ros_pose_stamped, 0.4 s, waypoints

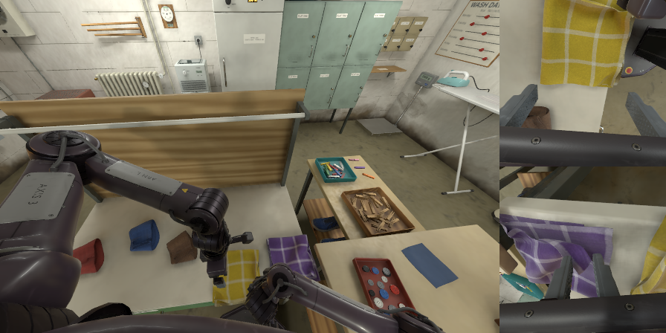R 303 -68 837, 52 -29 -81, -16 90 -42, 24. L 280 125 959, -2 0 -100, -96 -28 2, 107. Base. Head 9 45. Camera 135 13 1549, 70 11 -70, 15 -99 0
right_pose: {position: {x: 0.3026, y: -0.0679, z: 0.8371}, orientation: {x: -0.132, y: 0.941, z: -0.187, w: 0.249}}
right_gripper: {position: 0.0241}
left_pose: {position: {x: 0.2798, y: 0.1250, z: 0.9589}, orientation: {x: 0.800, y: -0.599, z: -0.005, w: 0.006}}
left_gripper: {position: 0.1069}
base: {forward: 0.0000, left: 0.0000, turn_left: 0.000}
head: {pan: 0.149, tilt: 0.779}

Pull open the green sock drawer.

right_pose: {position: {x: 0.2773, y: -0.0723, z: 0.8441}, orientation: {x: -0.131, y: 0.953, z: -0.166, w: 0.218}}
left_pose: {position: {x: 0.2798, y: 0.1249, z: 0.9589}, orientation: {x: 0.800, y: -0.599, z: -0.005, w: 0.006}}
base: {forward: 0.0000, left: 0.0002, turn_left: 0.000}
